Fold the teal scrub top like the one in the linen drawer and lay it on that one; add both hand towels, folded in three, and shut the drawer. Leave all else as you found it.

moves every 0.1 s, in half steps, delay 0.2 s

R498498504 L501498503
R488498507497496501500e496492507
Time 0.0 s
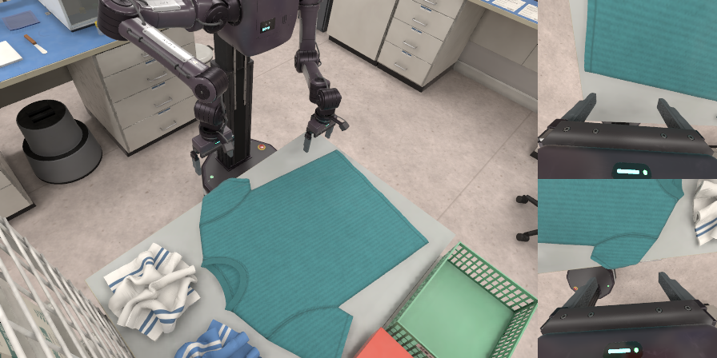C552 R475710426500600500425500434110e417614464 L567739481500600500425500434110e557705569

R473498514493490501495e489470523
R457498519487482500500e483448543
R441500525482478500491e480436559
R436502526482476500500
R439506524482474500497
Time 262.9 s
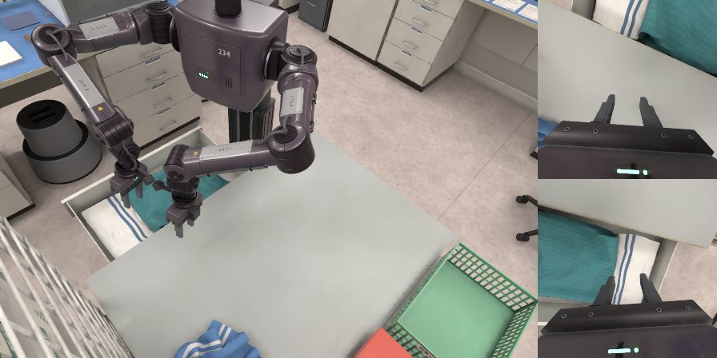C552 R415740403493598484458483411044e373638454 L462740381493598484542518589044e537640388

B500499567
B500500561
B500500553
B500500544
B500499533
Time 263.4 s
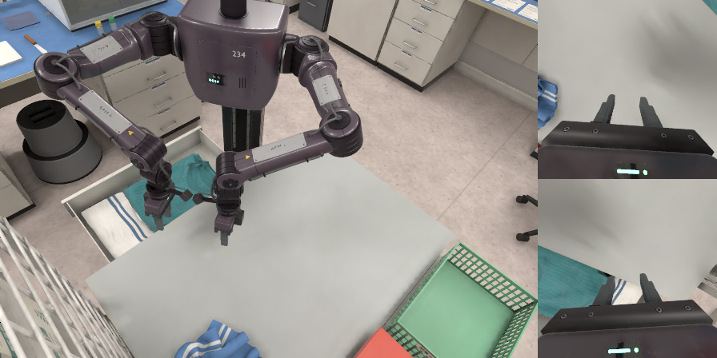C552 R442740387497598483483483403044e387638427 L493740378497598483517518597044e563640403

B500499522
B500500511
hold
hold
R498498495499496502500 L496500489498494504500
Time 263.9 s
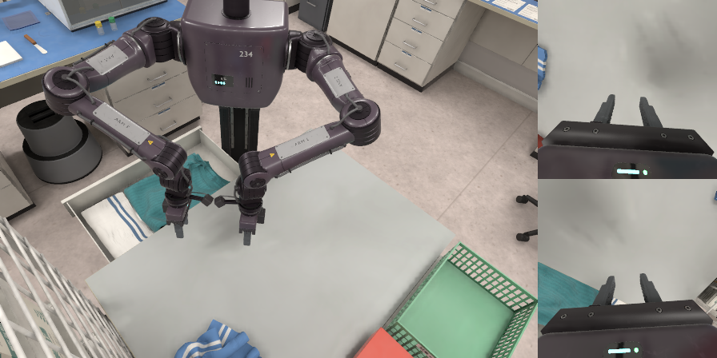C552 R453740383498598483492483402044e393638419 L504740379498598482508518598044e569640408

R495496487500494504500 L491500478496486507500
R494496479501490507500 L486500464497478510500
R493496474502488510500 L482502455497472512500
R490496471502486510500 L481502453496470513500
R490496471500486509500 L479500452495470515500
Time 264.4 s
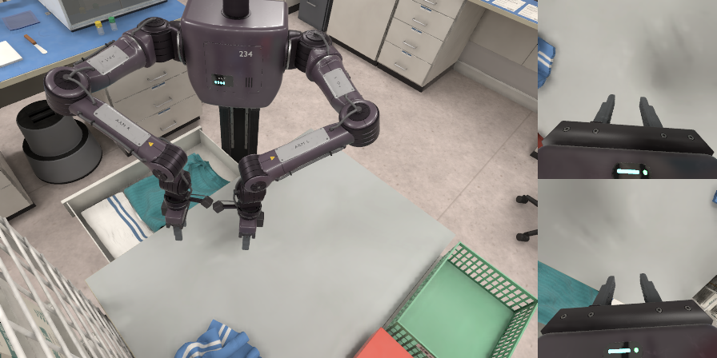C552 R451740379495598483498483401044e395637418 L501741372495598480495520598044e568643408

R491496473500486509500 L481500453495470515500
R491494473500486509500 L480500450493470514500
R492494471499486511500 L482502451494470513500
R492496471500486509500 L482500451496470513500e478512496
R491496473500488509500 L481502453496472513500e478510496
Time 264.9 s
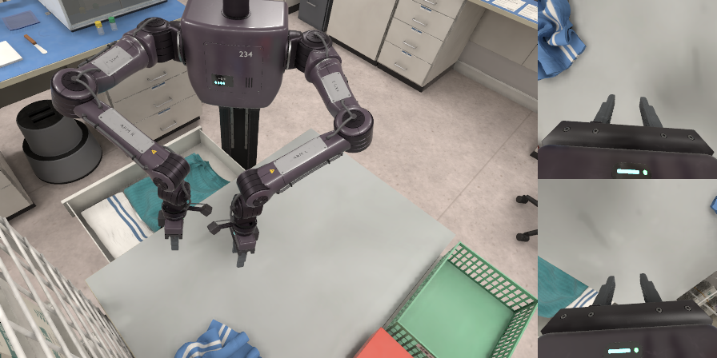C552 R449739371489598483513484402044e401636415 L496741358489596473464521591044e565648407

R489494472500488509500 L479500452493472514500
R490494471500486509500e531494486 L482500451493470514500
R492494471500486509500 L482498451496470513500
R491496473499486511500 L483500454496470513500
R492496471499486511500 L483502454494470513500
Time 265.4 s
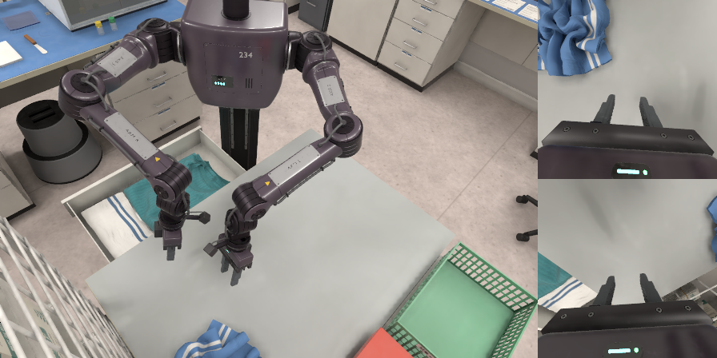C552 R446738362483597482527487405044e407634413 L490742344485592465437519576044e558651406

R492494471502486510500 L482500451493472514500
R489494472502488510500 L482498451495472515503
R492494471500488509500 L482500451496470513500
R492494471500486509500 L483500454494472513500
R492496480501490507500 L488500465495478511500
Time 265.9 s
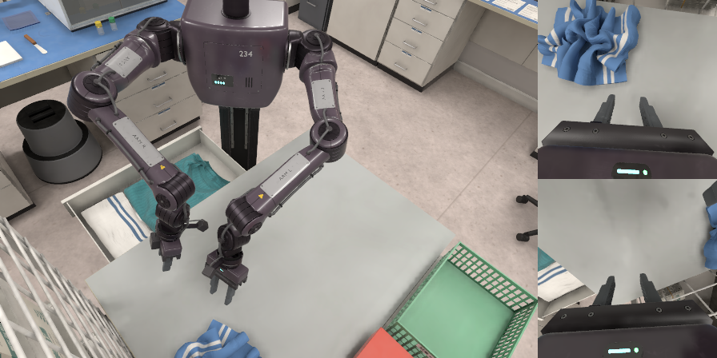C552 R443737354476595480540491409044e413634411 L485743329484589457417512554044e548657406

R495496487500494504500 L494498477496484507503
R500498496499496502500 L495496491498492504503
L500496500499498502503
hold
hold
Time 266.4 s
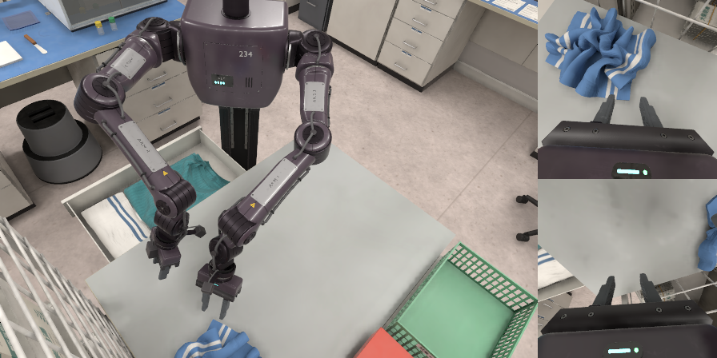C552 R442737349473594478547493412044e416634410 L482743322485587452409507540047e543659407

hold
R499498502
hold
hold
hold
hold
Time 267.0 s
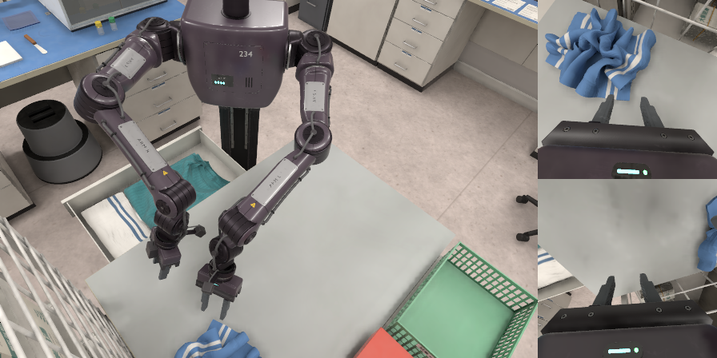C552 R442737349473594478547493412044e416634410 L483743322485586452409507540047e543659407

hold
L503498504
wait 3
L503508504
L503522499500504500497
L503534495500506500500
R501498503 L502540492498506499500
L500544491
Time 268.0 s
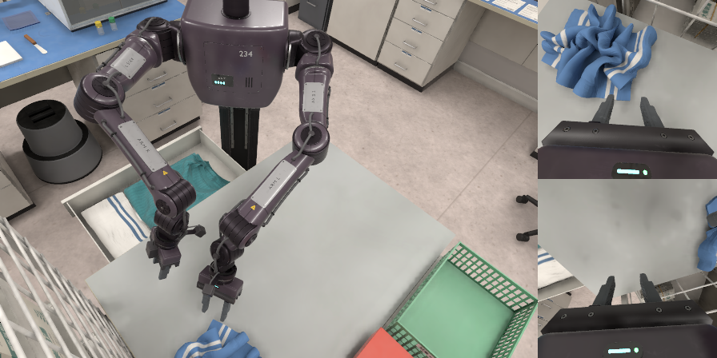C552 R442737349473594478547493412044e416634410 L483748321484587453410507543047e540661408

L501544489500502500500
L505546498e413524528
L505530503e426518528
L507502504
hold
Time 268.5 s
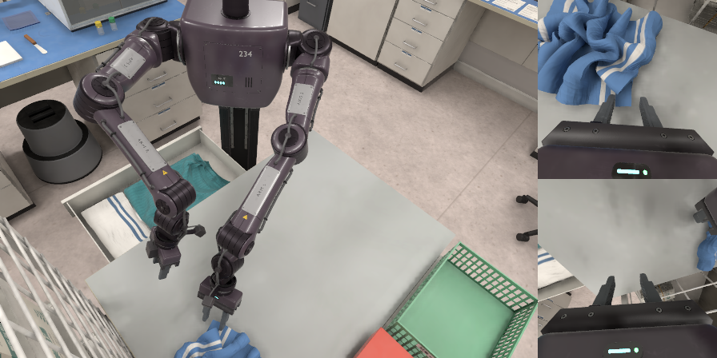C552 R442736349473594478547493412044e416633410 L483757318483587453411507545044e529666411

L504496506
hold
hold
hold
R501496503 L504494506e498504499
Re503510499 Le509508495
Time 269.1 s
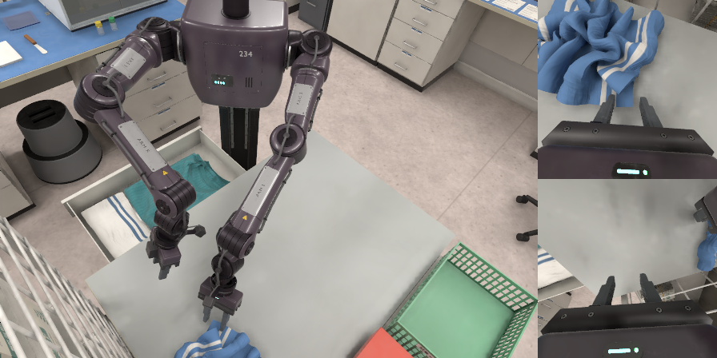C552 R442737349473594478547493412044e416634410 L482757318483587453411507544044e528666411

Re502514501 Le515512492
Re499516502 Le519514489
Re499518502 Le516516490
Re501520503 Le512518493
Re502518501 Le507518495
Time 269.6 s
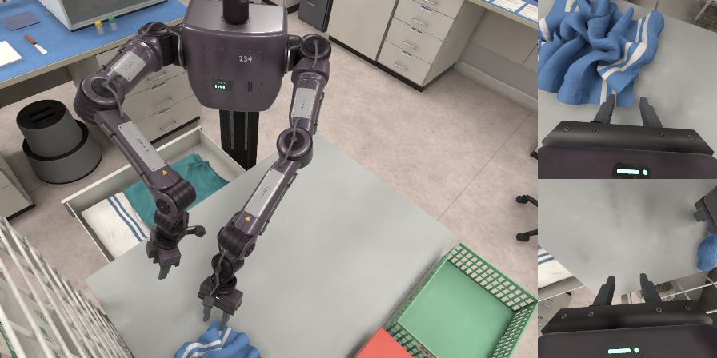C552 R442737349473594478547493412044e414636411 L483757318484587453411507544044e535669409

R501498503e504516502 L502498505e502516496
R501500503e504514500 L503500504e496510500
Le490506502
hold
hold
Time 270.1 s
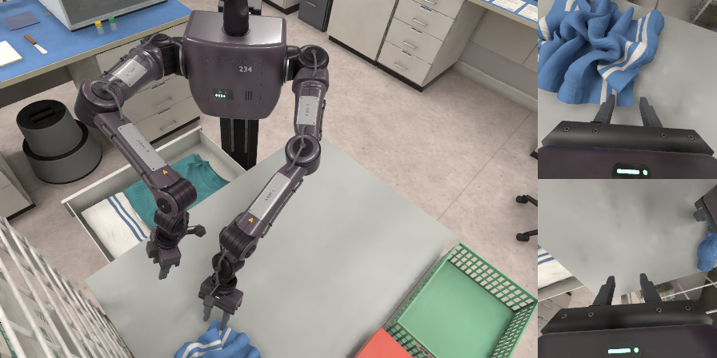C552 R442737349473594478547493412044e413639411 L483757318483587453411507544044e539671407

hold
L502494501
L499490497
L497492496
L498500499
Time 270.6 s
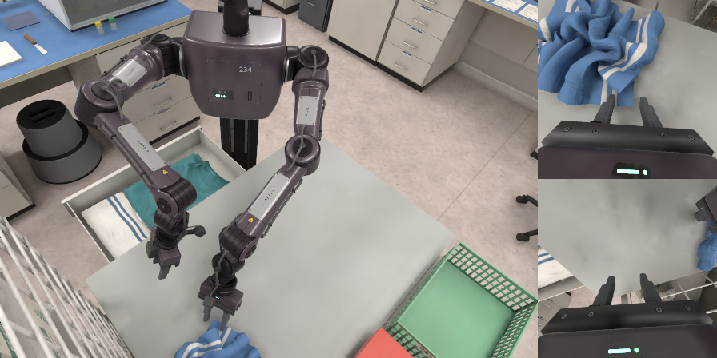C552 R442737349473594478547493412044e413639411 L482756318483587453411507544044e538671407

L500506500
L501510503499500502494
L505506503500500500500
L510504503499500497488
L513504502
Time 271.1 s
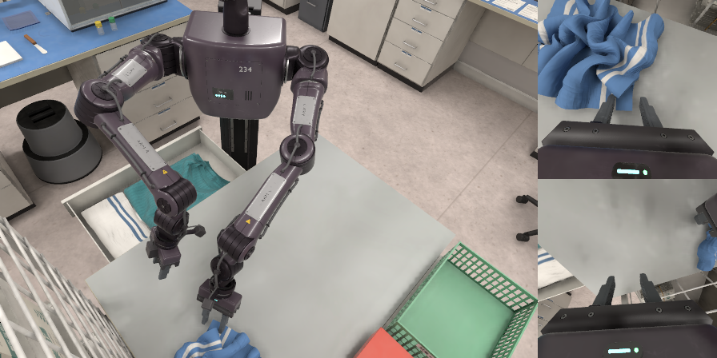C552 R442737349473594478547493412044e413639411 L482757317483586453411507545040e534672408

L511502501499500497491
L513502500
L510502503499500497496
L513502500497500496500
L511502501497500496494
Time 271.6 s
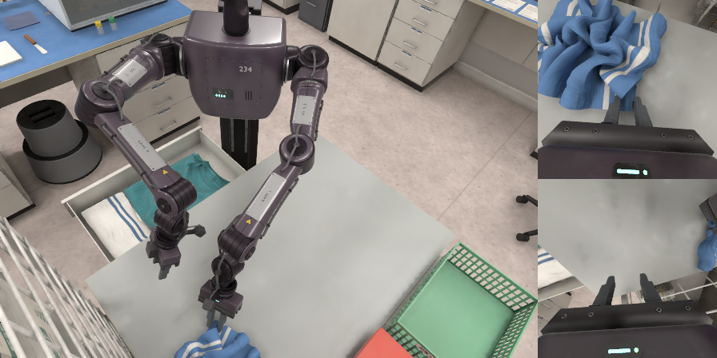C552 R442737349473594478547493412044e414639411 L483757316485586452411509545019e535672408

L513502500
L511502501499500497494
L513502500499498497494
L511502501
hold
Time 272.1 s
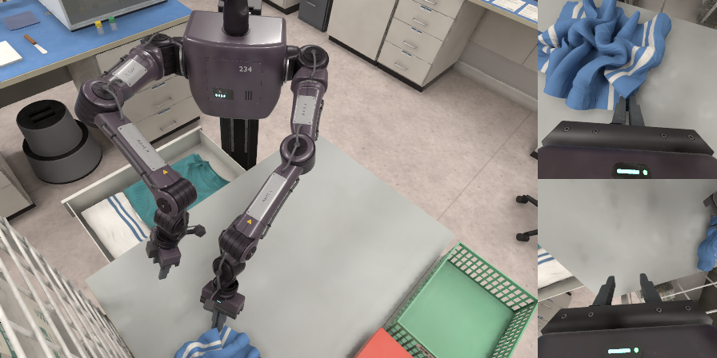C552 R442737349473594478547493412044e414639411 L485757315487586450411512544005e535672408

hold
L510502503500500500490
hold
L507502504
hold
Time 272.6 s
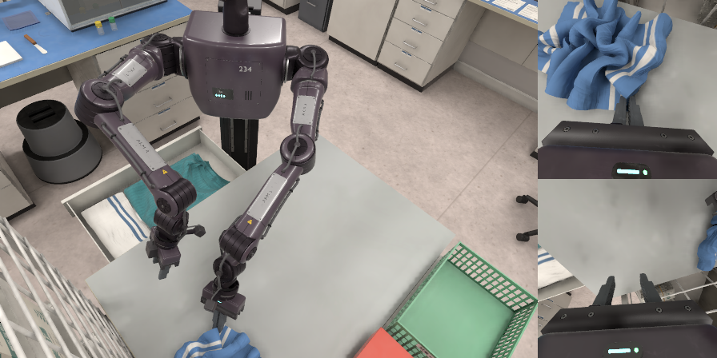C552 R442737349473594478547493412044e414639411 L485757315486586450411512545004e536672408

hold
L509496509503500499500
L511490514504500497500
L512484521504498497500
L511480528504498497500
L512484535505500498500
L511490537
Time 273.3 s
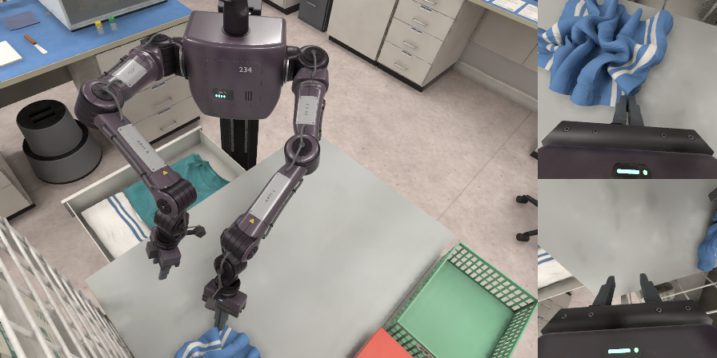C552 R442737349473594478547493412044e413639411 L487755318488587452411512544004e541670407

R501498503 L513496537503502499500
L516498541504502497500
L516496544e530494499
L516496545503502499500e533492501
L518496549504502500500
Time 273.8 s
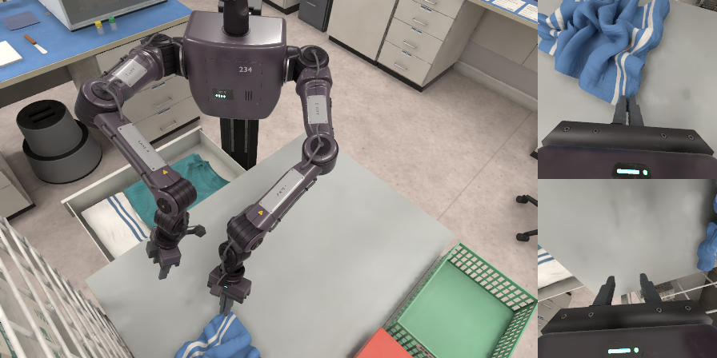C552 R442737349473594478547493412044e413639411 L490754327489589455412512546004e553668406

L519496552505502498500
L520498554
L519498556503502499500
L522498560504502497500
L523498562504502497500e533498510
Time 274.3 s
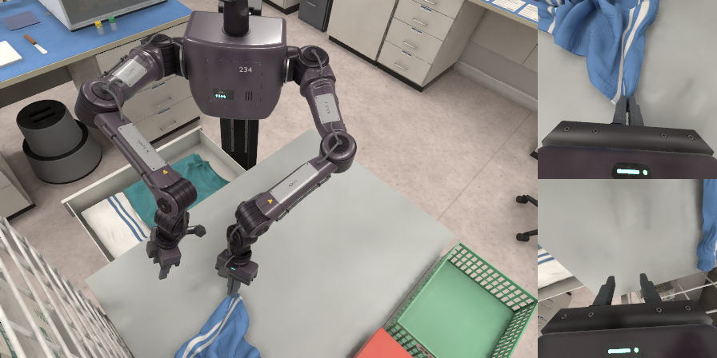C552 R442737349473594478547493412044e413639411 L495753341489590458413512548004e565667409

L524500565504502497500e535494510
L526498566504502497500e534498512
L526498570e539498515
L528500574504502500500
L529498577505502498500
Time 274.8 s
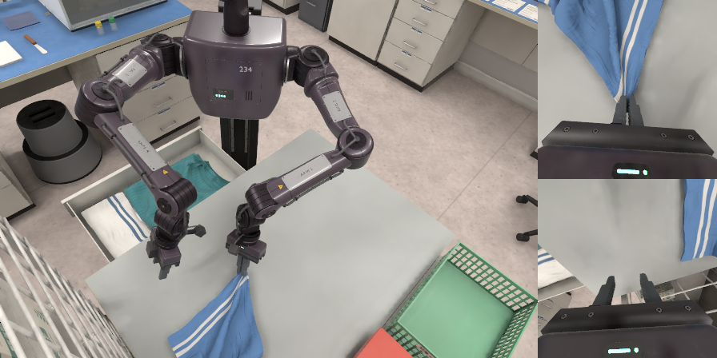C552 R442737349473594478547493412044e413639411 L501753358491591461414513550004e576666412

L530498579504502497500
L530500584504502497500
L531500582e534498521
L526500566503502499500
L517498546503502499500
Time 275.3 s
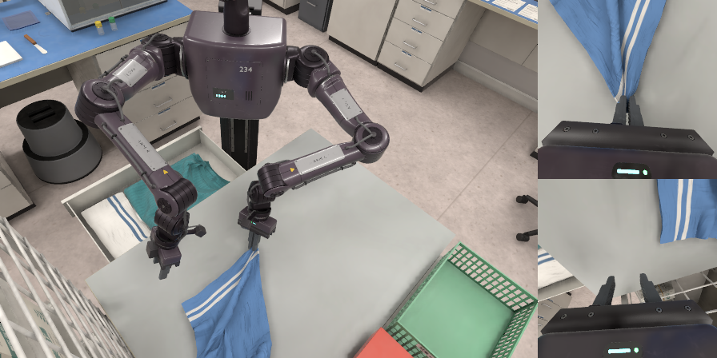C552 R442737349473594478547493412044e414639411 L510753380491593464415512551004e587667419

L507500526
hold
hold
L499498502
hold
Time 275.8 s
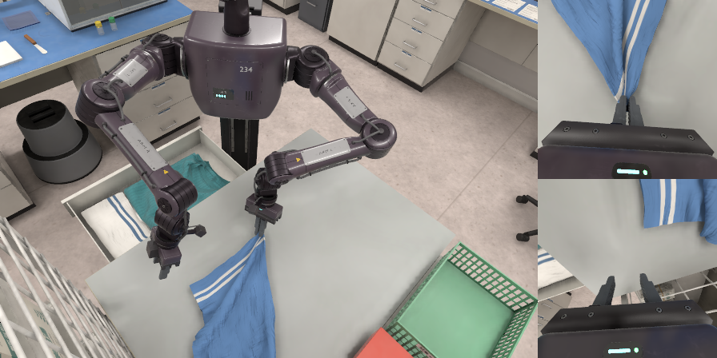C552 R442737349473594478547493412044e414639411 L513753388491593465416512552004e590667421

hold
L497498501
hold
hold
hold
R521508499501498498500
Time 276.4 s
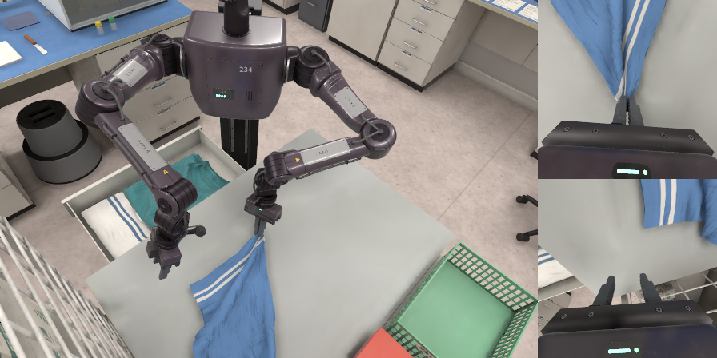C552 R442737349473594478547493412044e414639411 L512753388491593465416512552004e590667421

R545520495503498495500
R563530493504498493500 L499500502
R571536490504496491500
R571538492505494489500
R561534494505496489500
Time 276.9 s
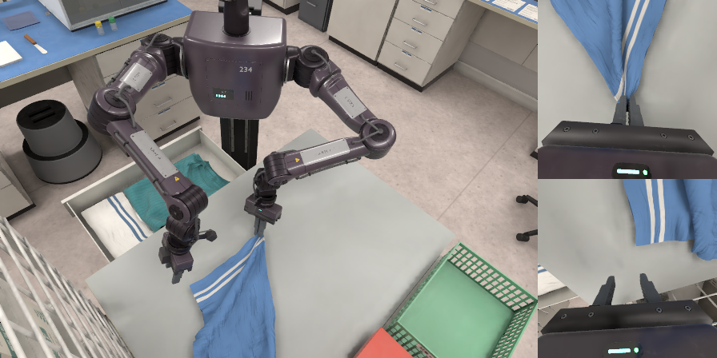C552 R455743347479596481549493413044e423645409 L512753388491593465416512552004e590667421

R546532496505496489500
R532532498504496491500
R516530499504496493500
R506528501
R499526502
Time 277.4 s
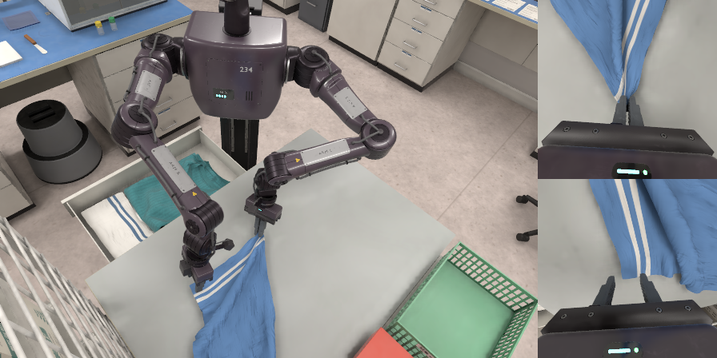C552 R467753345488598485552494415044e432653408 L512753388491593465416512552004e590667421

R498524504
R498518504
R499510502499500497494
R499504502
R501502498498500499488
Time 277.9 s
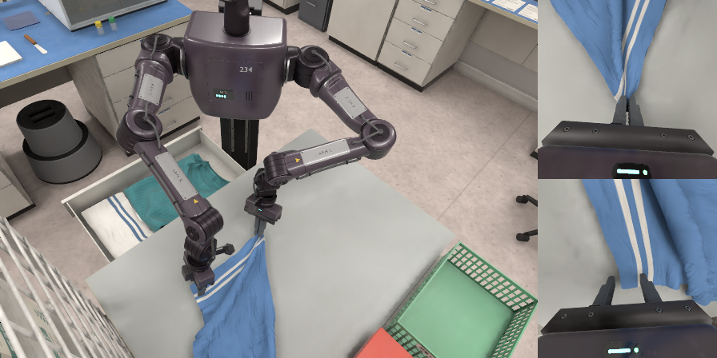C552 R467758345489598485552493415044e433657408 L512753388491593465416512552004e590667421

R502502496498500499500
R502500496496500498490
R503500495496500498490
R502500496498500499496
R504500497496500498500
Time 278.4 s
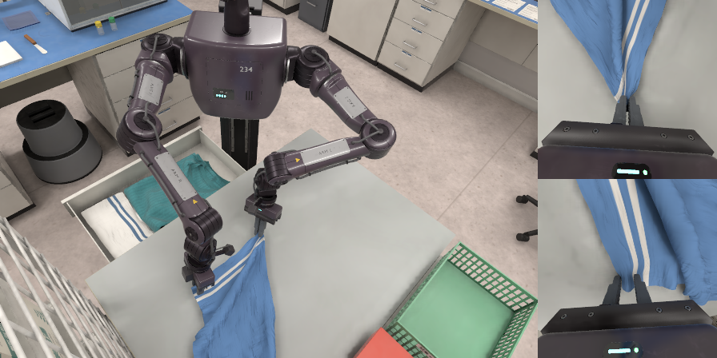C552 R468758344490598483552491415022e433657408 L512753388491593465416512552004e590667421

R504500497496500498494
R503500495
R502500496498500499494
R503500495498500499494
R502500496
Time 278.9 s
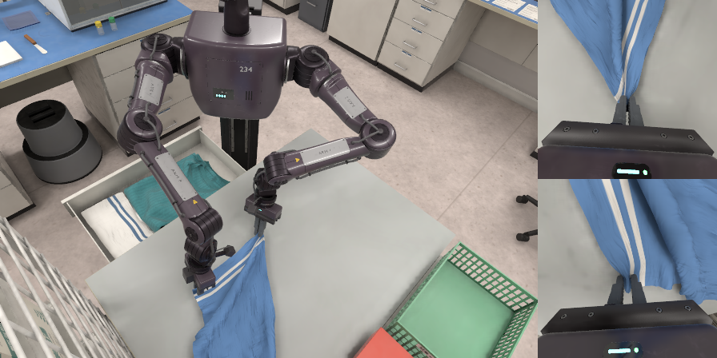C552 R469758342491598481552489415006e433657408 L512753388491593465416512552004e590667421

hold
hold
R500500500498500499490
hold
hold
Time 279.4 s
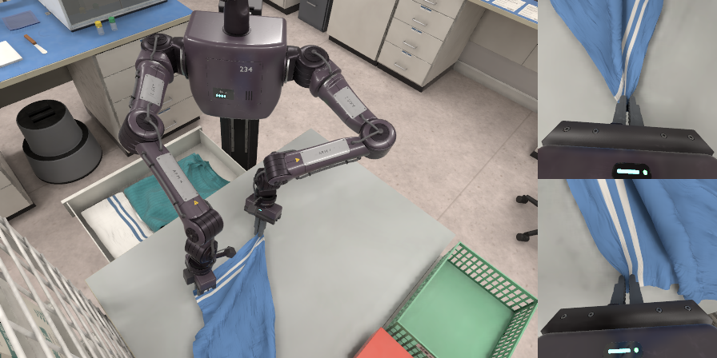C552 R469758342491598481552488415005e434658408 L512753388491593465416512552004e590667421

R499492502 L499494502
R501482503 L500488500501502498500
R501472503498502499500e498482499 L501482498499502497500
R498462504496502498500e490474497 L503476499497504496500
R498456504 L503470499
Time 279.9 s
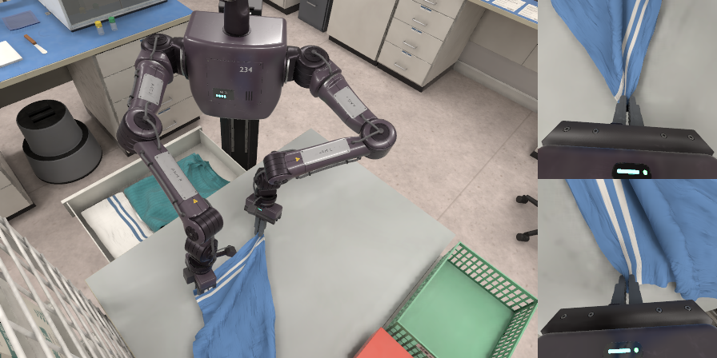C552 R469755342491598480551487415004e433655408 L513751388492593465416512553004e590666420

R498454504498502499500 L502466496499504497500
R500452504495504497500 L504464491496508494500
R501448503492506494500 L507460490494512490500
R502444505490510493500 L510450485492516489500e495464496
R502438505487512494500 L512444479491518487500e498442490
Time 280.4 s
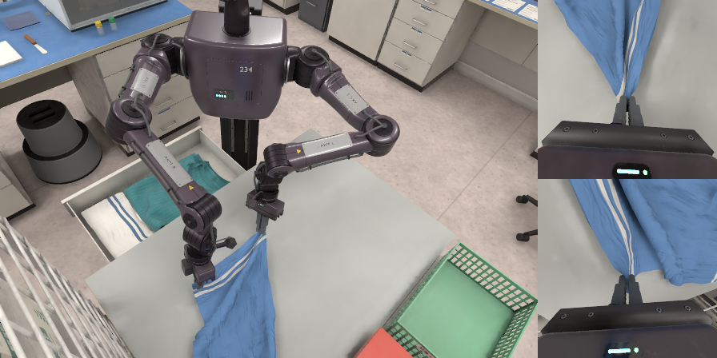C552 R470743342493597476548482414004e426647408 L514742386494592462420518558004e590661420

R504434506486510493500 L518438473489518486500e496426494
R505432509486510493500 L521434470489518486500e501430503
R506430510486510493500 L523430467489518486500e505436509
R506430510487510491500 L524430465489520486500e508442515
R507428508487512491500 L525428463489520486500e508440520
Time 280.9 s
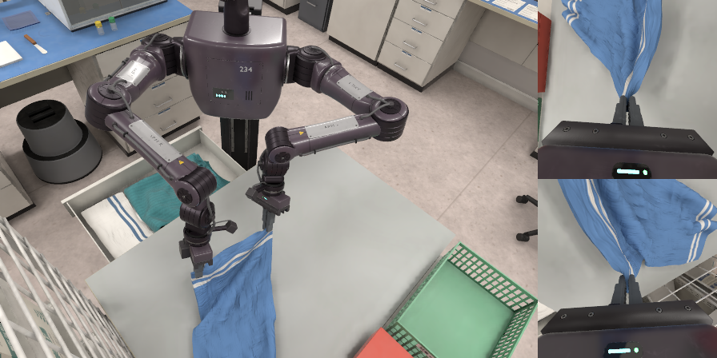C552 R471725343496593464538468413004e417638411 L519725378498589454435533568004e591643420

R506432510486512493500 L526430461489518486500e507446521
R506432510486510493500 L523432462489518486500
R505436509486512493500 L524434465490520484500
R507438508486512493500e492472512 L524436465488522483500
R507440508485512490500 L524440465488522483500
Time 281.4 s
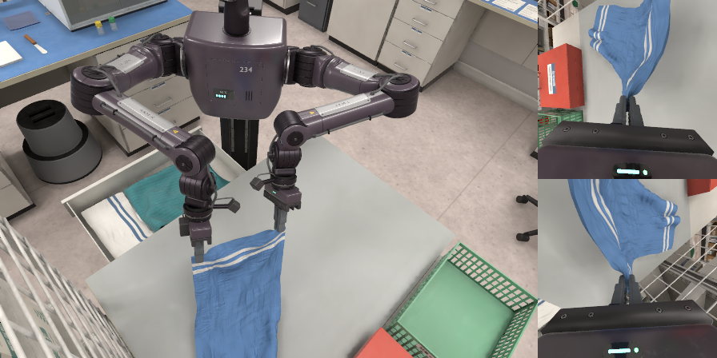C552 R473706345499588452525454415004e411630414 L526706367500584446454548575004e594631426

R505440507483514489500 L525442463487522485500
R505440507482514491500 L523440462486524484500
R507442508482514491500e503468512 L523440462486524482500
R506442510482514491500e507458517 L525442463486524482500
R506442510482512491500e506464516 L526442461486522482500
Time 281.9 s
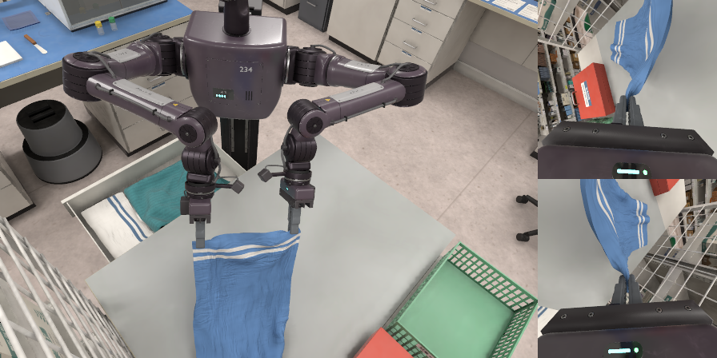C552 R475690347499579439510440421004e409622418 L534690356500578437479562576004e599628432

R506446510484512492500e508466515 L525444463486522482500
R503458508487510494500e511470514 L519456469489518486500
R502472505491508496500e508478511 L512472479493512492500
R500484504e507490504 L504486491495506496500
Re503498499
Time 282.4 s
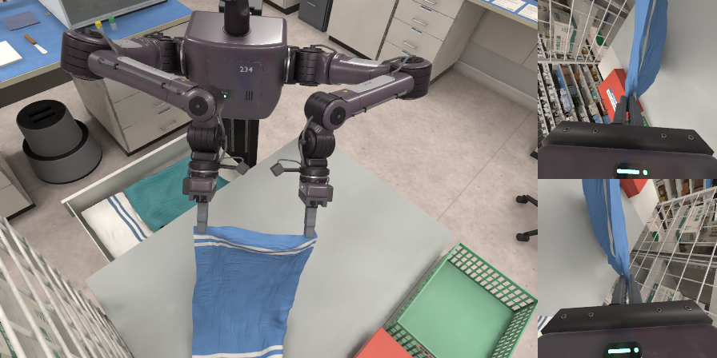C552 R477677348498571430499430429004e411613422 L540677347498571430501570571004e602627437

L496498503
hold
R499500502498500499500
hold
R498498504
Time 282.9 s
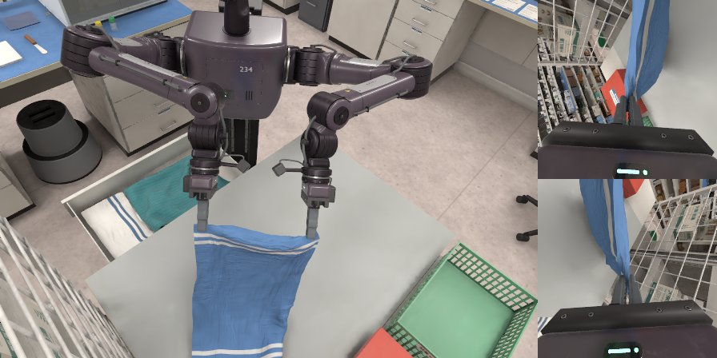C552 R477677348498571429498429429004e411613423 L540677346498571429502571571004e602627437

L496498503500502500500
hold
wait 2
L498496504
R496490503e501494498 L498488504e495486497
R498478504e501482498 L498478504e495474497
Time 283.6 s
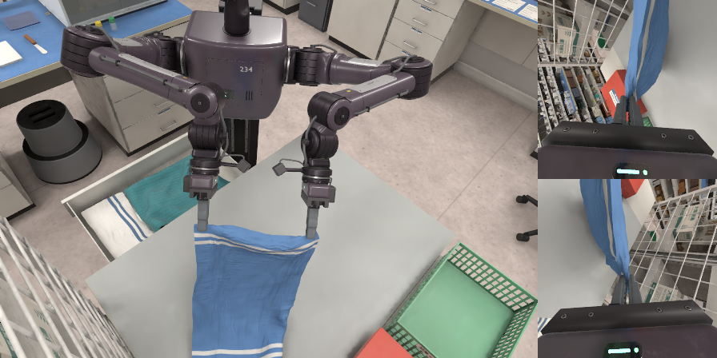C552 R477677349498571429498429429004e411613423 L540677346497571429502571571004e602627437

R498466504e501470498 L498466504e495468496
R498458504e501464498 L498458504e496462494
R499450502e501460498 L498450504e495456496
R497446501e502458501 L496446503e494454495
R496454503e500460500 L497454501e495460496
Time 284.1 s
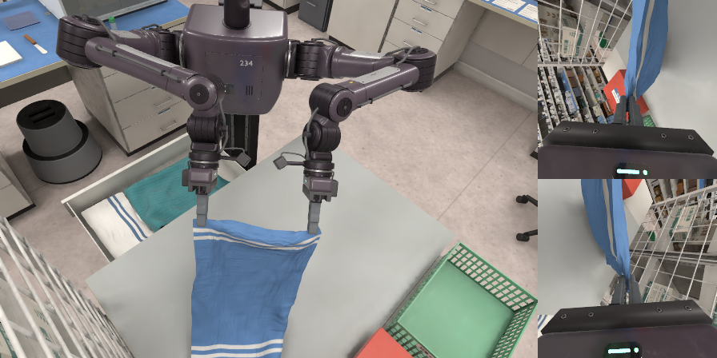C552 R477669349498571429498429429004e411604423 L540669346497571429502571571004e602617438

R498462504e501464498 L499460502e496462494
R498460504e502464496 L499458502e496462494
R498458504e501462498 L498456504e496460494
R496456503e501462498 L498456504e495458496
R496458503e501464498 L498460504e495460496
